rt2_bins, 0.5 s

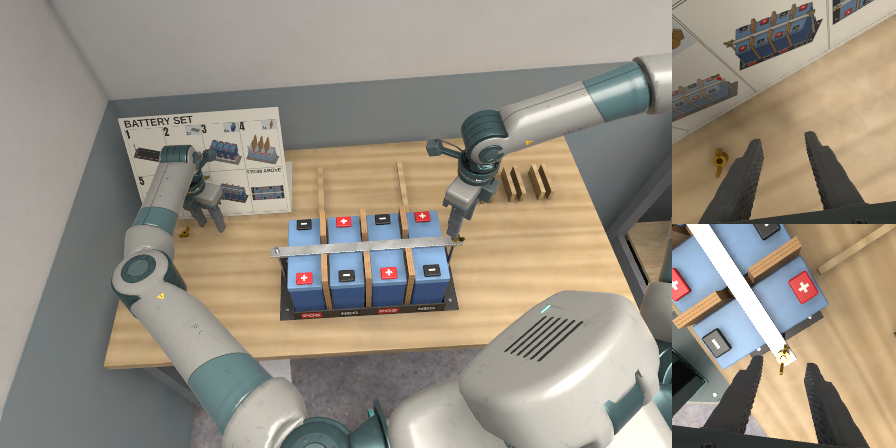R 488 -133 247, 0 0 -100, 63 -78 0, 47. L 760 435 60, 0 0 -100, -53 -85 0, 47. Base. Camera 14 195 1072, 55 -7 -84, -22 -97 -6

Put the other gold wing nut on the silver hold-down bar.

0 128 128 128 128 128 128 162 129 128 128 128 128 128 161 144 180 128
